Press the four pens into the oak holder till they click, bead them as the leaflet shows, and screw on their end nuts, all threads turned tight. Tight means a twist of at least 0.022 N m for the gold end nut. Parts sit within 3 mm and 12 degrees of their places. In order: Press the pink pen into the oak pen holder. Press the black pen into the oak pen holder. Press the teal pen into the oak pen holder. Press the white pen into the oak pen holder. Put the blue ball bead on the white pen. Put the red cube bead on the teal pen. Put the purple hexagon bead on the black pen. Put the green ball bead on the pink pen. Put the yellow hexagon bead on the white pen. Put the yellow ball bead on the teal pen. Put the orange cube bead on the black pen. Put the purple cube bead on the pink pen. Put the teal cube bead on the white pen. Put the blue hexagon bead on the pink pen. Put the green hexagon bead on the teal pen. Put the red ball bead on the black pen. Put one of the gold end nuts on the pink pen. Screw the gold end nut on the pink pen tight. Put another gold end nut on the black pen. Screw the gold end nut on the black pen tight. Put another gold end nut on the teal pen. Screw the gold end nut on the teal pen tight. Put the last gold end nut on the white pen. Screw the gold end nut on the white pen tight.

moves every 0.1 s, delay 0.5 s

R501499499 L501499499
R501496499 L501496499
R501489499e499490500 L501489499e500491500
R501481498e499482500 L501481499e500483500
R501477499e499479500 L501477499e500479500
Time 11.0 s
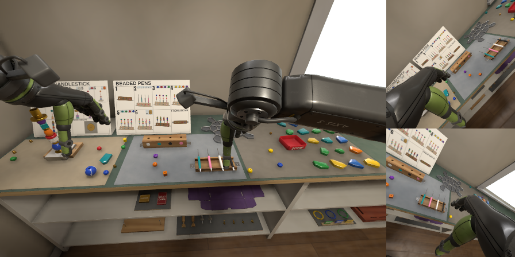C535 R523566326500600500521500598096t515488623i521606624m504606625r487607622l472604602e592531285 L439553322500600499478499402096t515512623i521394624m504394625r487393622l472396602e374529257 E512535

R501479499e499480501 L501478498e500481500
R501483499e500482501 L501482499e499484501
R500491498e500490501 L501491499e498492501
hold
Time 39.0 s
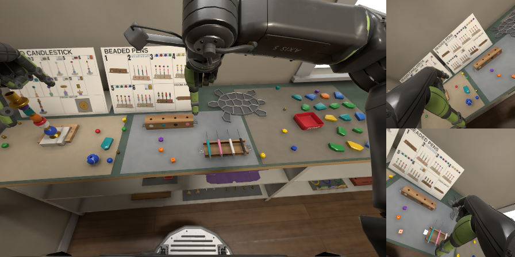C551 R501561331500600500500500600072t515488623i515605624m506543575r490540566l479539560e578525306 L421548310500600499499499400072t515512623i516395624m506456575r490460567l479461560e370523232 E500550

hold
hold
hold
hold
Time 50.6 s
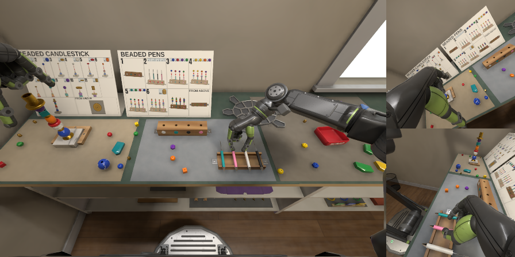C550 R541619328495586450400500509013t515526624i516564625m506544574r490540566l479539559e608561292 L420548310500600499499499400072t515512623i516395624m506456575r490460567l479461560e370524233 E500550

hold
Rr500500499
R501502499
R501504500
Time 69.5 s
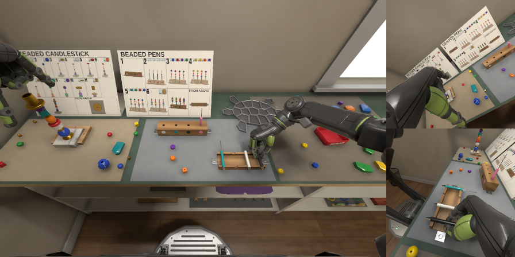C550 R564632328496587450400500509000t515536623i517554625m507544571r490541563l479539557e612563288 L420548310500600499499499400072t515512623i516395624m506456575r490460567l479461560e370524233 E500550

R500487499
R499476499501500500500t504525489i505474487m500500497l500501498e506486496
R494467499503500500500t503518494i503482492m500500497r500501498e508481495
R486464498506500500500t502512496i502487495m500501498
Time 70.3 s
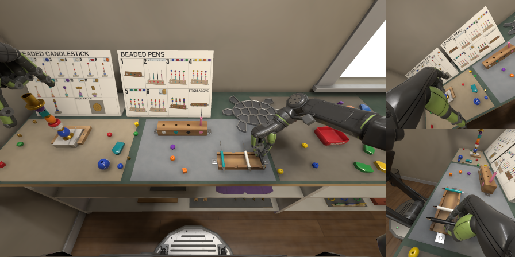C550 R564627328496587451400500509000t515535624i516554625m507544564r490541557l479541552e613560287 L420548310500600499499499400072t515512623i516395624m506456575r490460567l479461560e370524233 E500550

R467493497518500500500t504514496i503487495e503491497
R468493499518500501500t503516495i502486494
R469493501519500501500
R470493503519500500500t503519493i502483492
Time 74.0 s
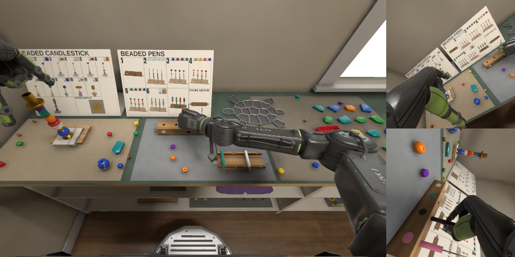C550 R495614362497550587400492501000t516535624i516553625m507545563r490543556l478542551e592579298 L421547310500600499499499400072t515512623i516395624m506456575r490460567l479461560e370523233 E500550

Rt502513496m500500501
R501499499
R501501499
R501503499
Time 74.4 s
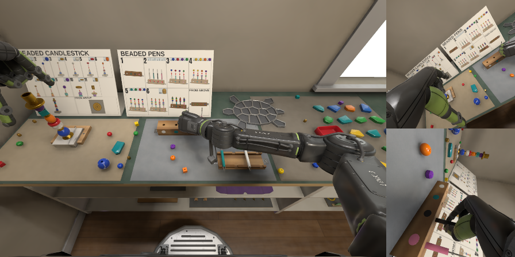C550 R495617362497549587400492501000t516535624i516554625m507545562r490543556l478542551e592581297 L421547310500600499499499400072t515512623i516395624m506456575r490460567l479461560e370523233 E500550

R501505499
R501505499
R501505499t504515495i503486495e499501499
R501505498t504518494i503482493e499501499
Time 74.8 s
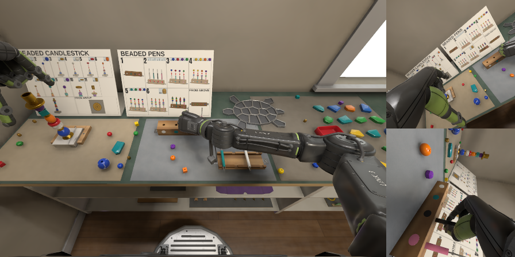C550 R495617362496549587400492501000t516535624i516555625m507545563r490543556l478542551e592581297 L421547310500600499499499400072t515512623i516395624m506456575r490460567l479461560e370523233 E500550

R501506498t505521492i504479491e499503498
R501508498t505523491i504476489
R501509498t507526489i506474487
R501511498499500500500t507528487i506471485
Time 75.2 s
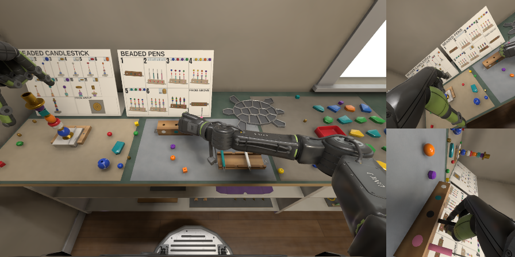C550 R495619362496549587400492501000t515535624i516555625m507545563r490543556l478542551e591582297 L421547310500600499499499400072t515512623i516395624m506456575r490460567l479461560e370523233 E500550

R501512498t508528487
hold
R501511497t506527487i506471484
hold
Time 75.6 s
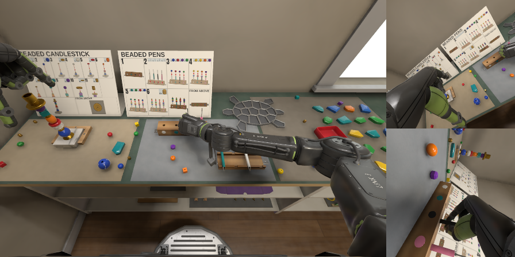C550 R495621363496548587400491500000t514536624i516555626m507545563r490543556l478542551e591584297 L421548311500600499499499400072t515512623i516395624m506456575r490460567l479461560e370524234 E500550

hold
Rt504517494i503481492
R501511497t501503499i500497499
Rt501498500i499502500
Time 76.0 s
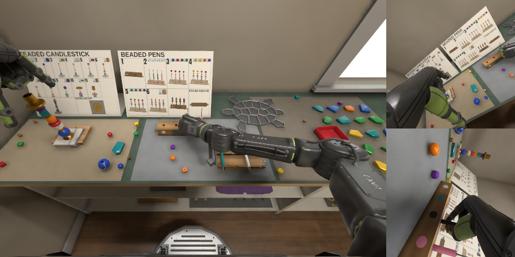C550 R495621363496548588400491500000t512536623i516555625m507545563r490543556l478542551e591585296 L420548311500600499499499400072t515512623i516395624m506456575r490460567l479461560e370524234 E500550

R501508499t504496501i495504500
Rt504493501i498510500m500499502r500499501l500499501
R501500499t505492501i498512500m500499505r500499502
R501499499t504494501i498513500m500498507r500498506l501498505
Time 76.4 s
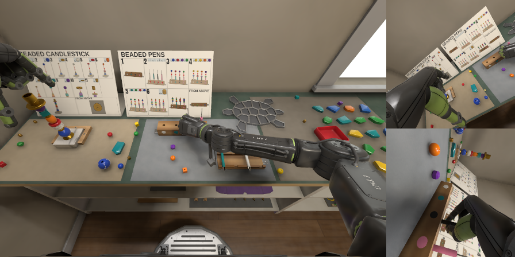C550 R495622363496548588400491500000t511536623i518555626m507545563r490543556l478542551e591585296 L421548311500600499499499400072t515512623i516395624m506456575r490460567l479461560e370524234 E500550

Rt503499500i498509499m500500504r500499504l501499503
Rt502500501i499501500m500500502r500498507l501499506
Rt503500501i500497500m499500502r500499505
Rt503500501l500499504
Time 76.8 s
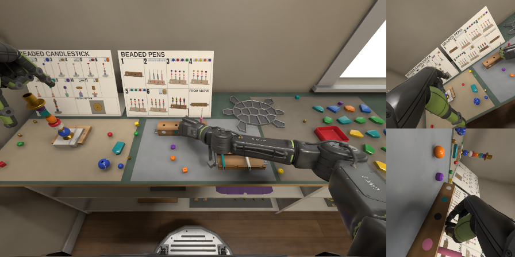C550 R495624362496549587400491500004t511532623i517557625m507545563r490543556l478542551e591586295 L421548310500600499499499400072t515512623i516395624m506456575r490460567l479461560e370524234 E500550

Rt503499500r500500502l500500502
R501496493t503499500i500499500m500500502l500500501
R501489483t504498500m500500502
R504484476497500501500t502499500m500500502
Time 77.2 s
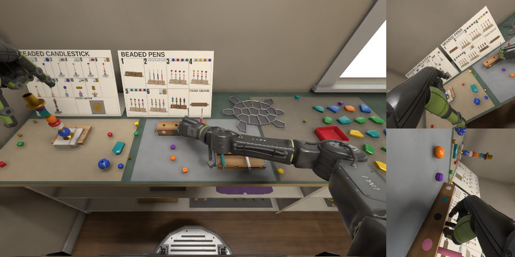C550 R495624362496549587400492501014t513527624i514570625m507544569r490541561l479540555e591586296 L421548310500600499499499400072t515512623i516395624m506456575r490460567l479461560e370524234 E500550

R509484476492500500500t499500500m500500502
R512489480486500500500
R513493486483500500500m500501502
R514495490481500500500
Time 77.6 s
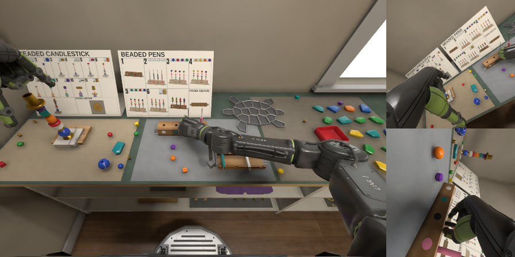C550 R495624361496549587400492501013t515527624i515567625m506543571r490540566l479539559e591585295 L421548310500600499499499400072t515512623i516395624m506456575r490460567l479461560e370523233 E500550

R515496491481500500500e510463506
R515497491481500500500
R515498491480500500500
R515498491480500500500
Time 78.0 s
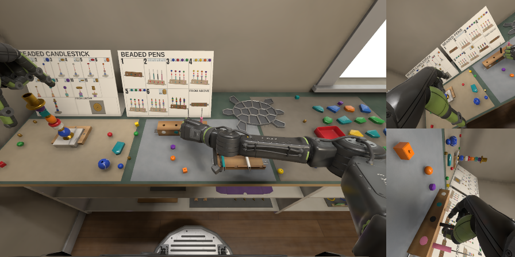C550 R498618351496559580400491502013t516527624i515567625m506543573r490540566l479539559e597579296 L421548310500600499499499400072t515512623i516395624m506456575r490460567l479461560e370524234 E500550

R515498491481500501500
R515498491480500500500
R515498491480501500500
R515498491480501500500
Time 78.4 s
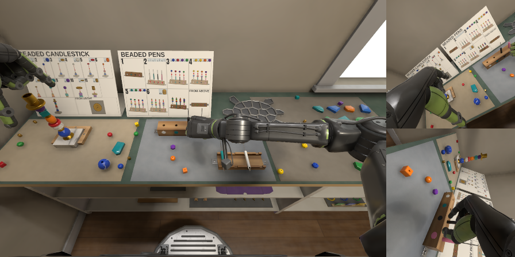C550 R504618346496579561400492504013t515527624i515567625m506544574r490540566l479539559e601564298 L420548310500600499499499400072t515512623i516395624m506456575r490460567l479461560e370524233 E500550

R515499491480500500500
R514498490481500501500
R514499490481500501500
R515499491480500500500
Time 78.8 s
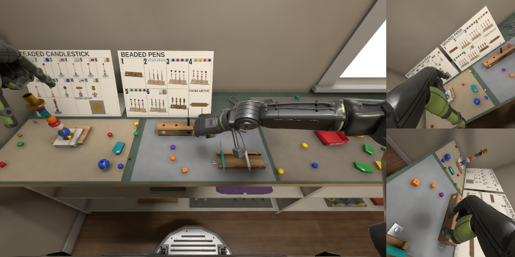C550 R510618342496594535400494505013t515527624i515567625m506544574r490540566l479539559e602550298 L421548310500600499499499400072t515512623i516395624m506456575r490460567l479461560e370524234 E500550

R515499491480500500500
R514499491481500500500
R514500491481500500500
R514501492481500500500
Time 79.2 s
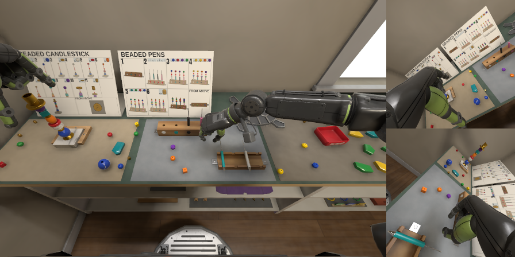C550 R516618337496600507400495508013t515527624i515567625m506544574r490540566l479539559e604551297 L421548310500600499499499400072t515512623i516395624m506456575r490460567l479461560e370524233 E500550

R512504493481500500500e492508505
R510510494486499500500e492507505
R508517495493500500500
R504518496497500500500
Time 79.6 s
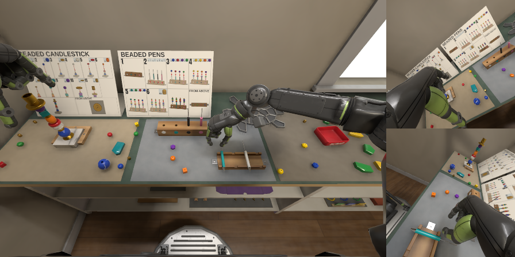C550 R523618333495597477400497509013t515527624i515567625m506544574r490540566l479539559e604555297 L420548310500600499499499400072t515512623i516395624m506456575r490460567l479461560e370524233 E500550

R502513498
R501507499
hold
hold
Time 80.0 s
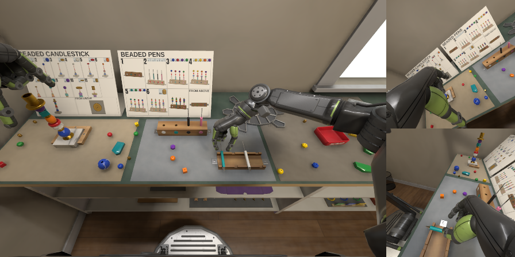C550 R528620329495588452400499509013t515527624i515567625m506544574r490540566l479539559e601558298 L421548310500600499499499400072t515512623i516395624m506456575r490460567l479461560e370524233 E500550

R501500499
R501503500501500499500
R501507500
R501510500
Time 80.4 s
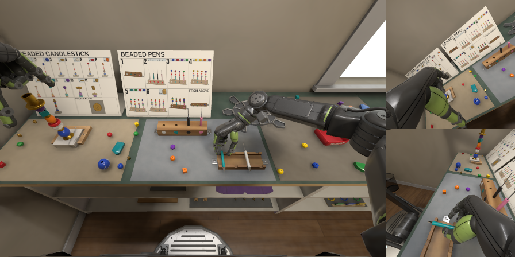C550 R529626328495586450400499509013t515527624i515567625m506544574r490540566l479539559e600562298 L421548310500600499499499400072t515512623i516395624m506456575r490460567l479461560e370524233 E500550

R501511500
R500508499
R500505499
hold
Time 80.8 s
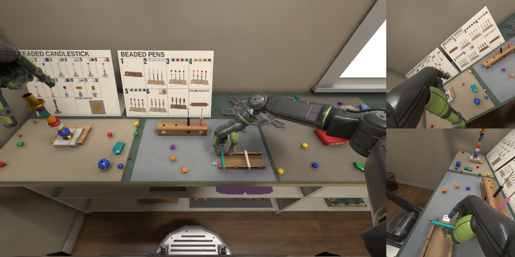C550 R529627328496587450400500509013t515527624i515567625m506544574r490540566l479539559e600562298 L421548310500600499499499400072t515512623i516395624m506456575r490460567l479461560e370524233 E500550

R501500499
hold
hold
Rt499505500i500495500
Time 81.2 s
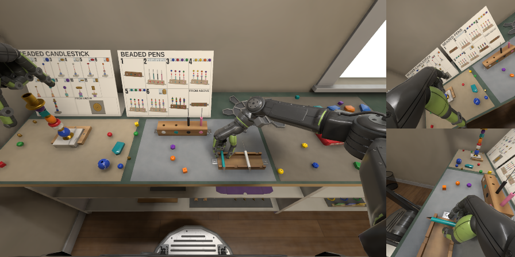C550 R529632328496587450400500509013t515527624i515567625m506544574r490540566l479539559e599565298 L421548310500600499499499400072t515512623i516395624m506456575r490460567l479461560e370524233 E500550

hold
Rt500505500i501495500
Rt500505500i500495500
Rt500505500i500495500
Rt500505500i500495500
Rt500505500i501495500
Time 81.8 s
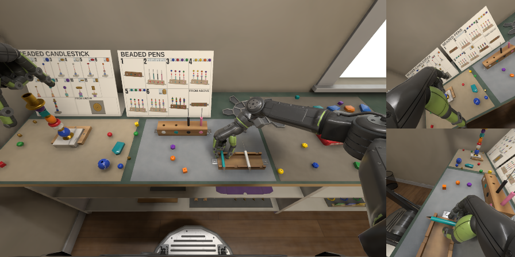C550 R529632328496587451400500509010t515529625i515565625m506544574r490540566l479539559e599565299 L421548310500600499499499400072t515512623i516395624m506456575r490460567l479461560e370524233 E500550

Rt501505498i501495498
Rt502516494i503484493m500500497r500500498l500500498
Rt503526488i505474487r500500497
Rt504530486i506472485m500500497l501500497
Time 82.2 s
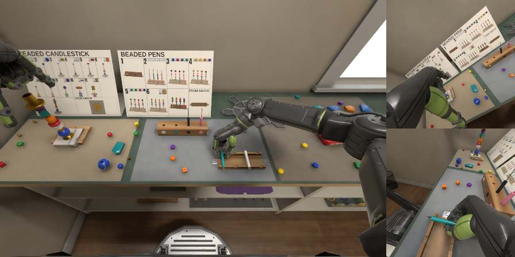C550 R529632328496587451400500509001t515535625i516559626m506544575r490540566l479539559e599565299 L421548310500600499499499400072t515512623i516395624m506456575r490460567l479461560e370524233 E500550

Rm500500497r500500497
Rt503521491i504479490m500500497r500500497l501501498
Rt501513495i502487495m500500497l501501498
Rt501512496i502488496m500500497r500500497l500500498
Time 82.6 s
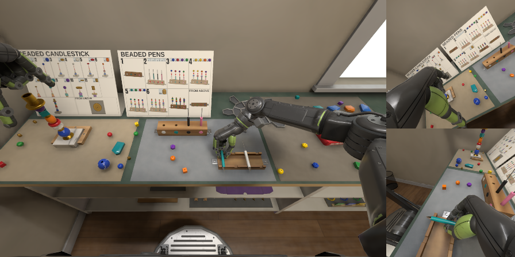C550 R529632328496587451400500509000t515537624i516557625m506544573r490540565l478539558e599565299 L421548310500600499499499400072t515512623i516395624m506456575r490460567l479461560e370524233 E500550

R501497499t502512496m500500497l500500498
R501487499m500500497r500500497l500500498
R499476500501500500500e504484501
R495468503503500500500m500500497r499501498l500501498
R491465506506500500500
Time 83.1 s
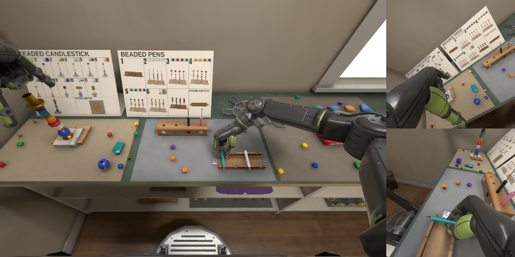C550 R529632328496587451400500509000t515538624i516556625m506544569r491540561l479540555e599565299 L421548310500600499499499400072t515512623i516395624m506456575r490460567l479461560e370524233 E500550

R488473507511500500500
R486483507516500500500m500501498r500502499l500501499
R484490508518500500500
R483492510518500500500
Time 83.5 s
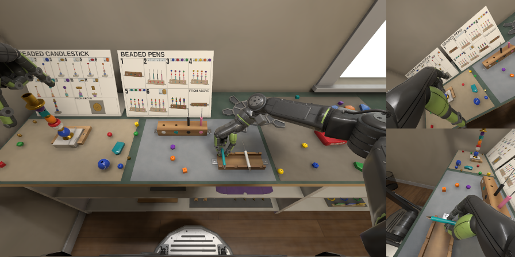C550 R529627328496587451400500509000t515537624i516556625m506544566r491540558l479540553e600562298 L421547310500600499499499400072t515512623i516395624m506456575r490460567l479461560e370524233 E500550

R482493510518500500500e498488502
R481494510518500501500e495487504
R481494510519500501500
R482495510519500500500
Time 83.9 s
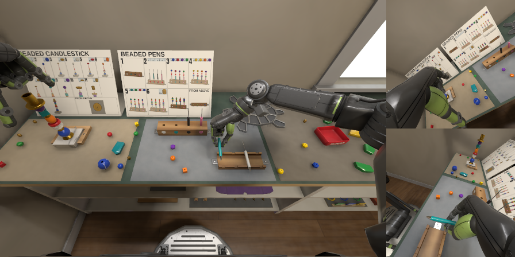C550 R523616332496594466400499509000t515537624i516556625m506545563r490541557l478541551e602555298 L421547310500600499499499400072t515512623i516395624m506456575r490460567l479461560e370524233 E500550

R482495510518500500500
R482495511518500500500
R482494511519500500500
R482494510519500500500
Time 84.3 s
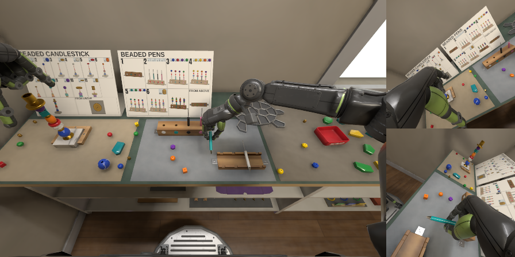C550 R515614338496600492400497508000t515537624i516556625m507546562r490542556l478542551e601550300 L420548310500600499499499400072t515512623i516395624m506456575r490460567l479461560e370524233 E500550

R482495510519500500500
R482495511518500500500
R482495511518500500500t502515495i502486495
R482495512519500500500t502513495i502488495
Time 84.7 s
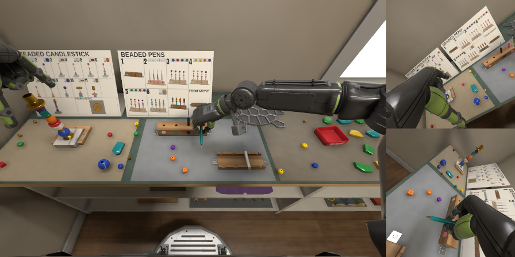C550 R507612344496598521400495507000t515537624i516556625m507546562r490542556l478542551e597545302 L421548310500600499499499400072t515512623i516395624m506456575r490460567l479461560e370524233 E500550

R482495511519500501500t502516494i503485494
R482495511519500501500t502519493i503481492
R482496511520500500500t503522491i504479490
R482496512520500500500t504524490i505476489
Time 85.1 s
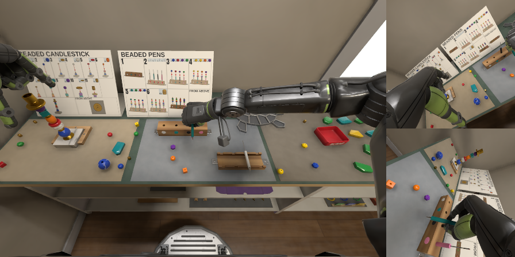C550 R498610350497588546400494505000t515537624i516556625m507546562r490542556l478542551e592544305 L421548310500600499499499400072t515512623i516395624m506456575r490460567l479461560e370524233 E500550

R483498511518500500500t503521491i504479490
R486500509515500500500t503524489i504477489
R492504505509499500500t504527488i505474487
R498506502504500500500t503519492i503481491r500501499
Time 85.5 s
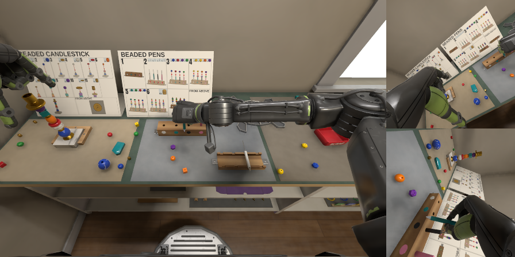C550 R490607356496572569400492503000t515537624i516556625m507545562r490542556l478542551e588556307 L421548310500600499499499400072t515512623i516395624m506456575r490460567l479461560e370524233 E500550

R501504499t502511496i501488495
Ri502488496
Rt502512496
hold
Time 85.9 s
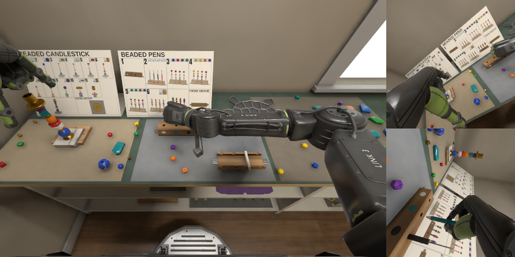C550 R482606362497552585400492501000t515538623i517556625m507545562r490542556l478542551e581568307 L421548310500600499499499400072t515512623i516395624m506456575r490460567l479461560e370524233 E500550

hold
R502501500
R502503500
R502507499e499502500
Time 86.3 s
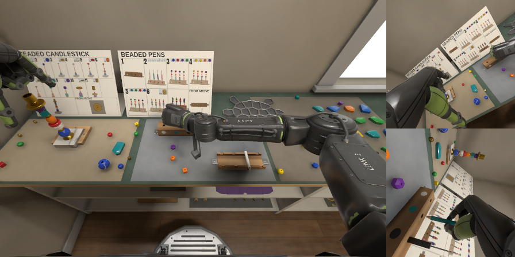C550 R481608363497549587400492501000t515537624i516556625m507545562r490543555l478542551e580571307 L421548310500600499499499400072t515512623i516395624m506456575r490460567l479461560e370524233 E500550

R501509499
R501511499
R501512499
R501511499
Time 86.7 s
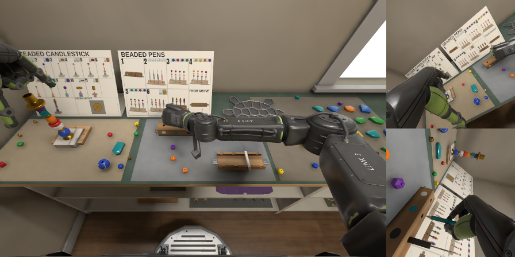C550 R481609363497549587400492501000t516537624i516556625m507545562r490543555l478542551e581571307 L421548310500600499499499400072t515512623i516395624m506456575r490460567l479461560e370524233 E500550

R501508499
R501505499
R501503499
hold
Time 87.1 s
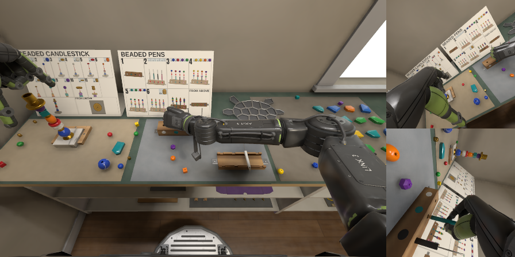C550 R482613363497549587400492501000t516538624i516556625m507545562r490543555l478542551e580573306 L421548310500600499499499400072t515512623i516395624m506456575r490460567l479461560e370523233 E500550

hold
hold
R501500499
R501502499
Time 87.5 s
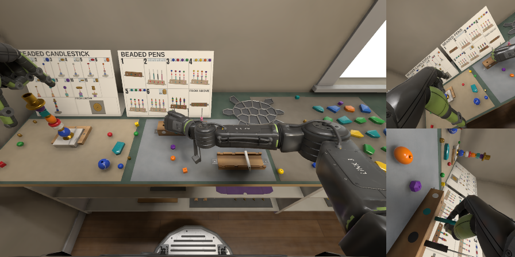C550 R482617363497549587400492501000t516538624i516556625m507545562r490543555l478542551e580577305 L421548310500600499499499400072t515512623i516395624m506456575r490460567l479461560e370523233 E500550

R501504499
R501505499
R501504499
R500504498
R501505498t501513496i503485494
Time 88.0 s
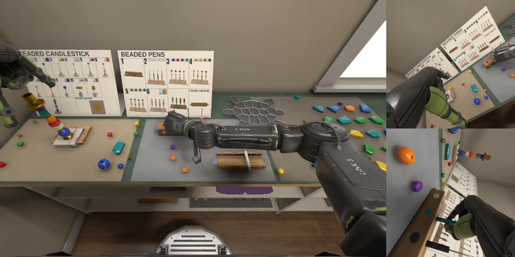C550 R482618363497549587400492501000t516538624i516556625m507545562r490543555l478542551e580577305 L421548310500600499499499400072t515512623i516395624m506456575r490460567l479461560e370523233 E500550

R501507498t502516494i503482492
R502509499t503519493i504479491
R502510499t505521491i505476489
R502512498t507525489i506473486
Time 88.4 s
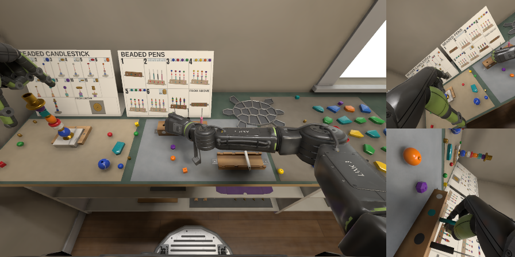C550 R482620363497549587400492501000t515538624i516557625m507545562r490543555l478542551e580579304 L421548310500600499499499400072t515512623i516395624m506456575r490460567l479461560e370523233 E500550

R502512498t508526488i506472485
hold
Rt507527488
hold
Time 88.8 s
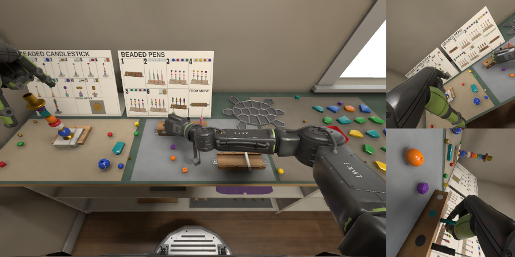C550 R481621363496548587400491501000t513538623i516556625m507545562r490543555l478542551e579580304 L421548311500600499499499400072t515512623i516395624m506456575r490460567l479461560e370524234 E500550

Rt506524489i505475487
Rt503511496i502488495
R501511497t501499500i500501500
R501511497t501497500i500502500
R501508498t502495500i499504500
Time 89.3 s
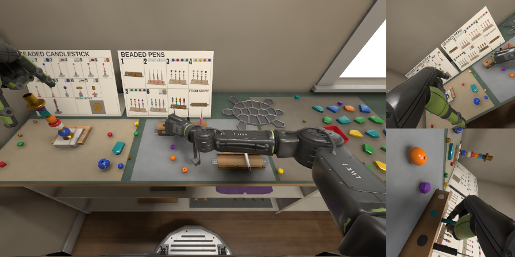C550 R481621364497548588400491501000t511539623i516556625m507545562r490543555l478542551e579581304 L421548311500600499499499400072t515512623i516395624m506456575r490460567l479461560e370524234 E500550

R501501498t503492501i499507500m500500502r500499502l500499501
R502499498t505491501i499510500m500497505r500498506l501498505
Rt503494501i499509500m500498508r500498504l500498504
Rt503496501i500504500m500497506r499500505l501498504
Rt503498501i500500501m500500506r500499505l500499505
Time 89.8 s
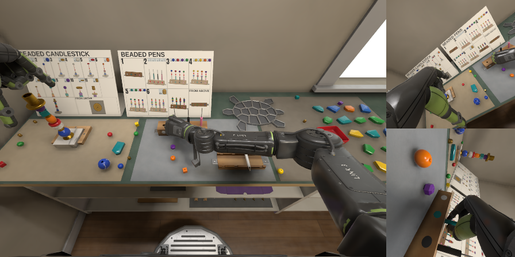C550 R482624363497549587400491501000t510537623i516558625m507545562r490543555l478542551e579582303 L421548310500600499499499400072t515512623i516395624m506456575r490460567l479461560e370524234 E500550

Rt504497501i500498500m500501504
Rt504496501m500501504r500499503
R502495493t504496501i500499500r500500502
R503489483
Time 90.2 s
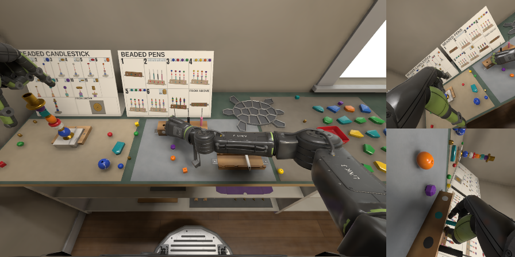C550 R482624363497549587400492501010t513529624i515567625m507543567r490541560l479540554e579582303 L421548310500600499499499400072t515512623i516395624m506456575r490460567l479461560e370523234 E500550

R509485477496500500500t503498500
R517484476491500500500t499500500e519478502
R524488481486500500500t498501500e523470502
R528493486482500500500e524467500
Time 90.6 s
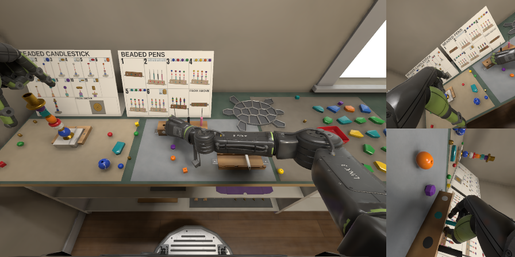C550 R482624363497549587400492501011t513529624i515567625m507543573r490540565l478539559e579582303 L421548310500600499499499400072t515512623i516395624m506456575r490460567l479461560e370523234 E500550

R530496490481500500500e524466498
R530497491481500500500e523462497
R530497491481500500500
R530497491480500500500
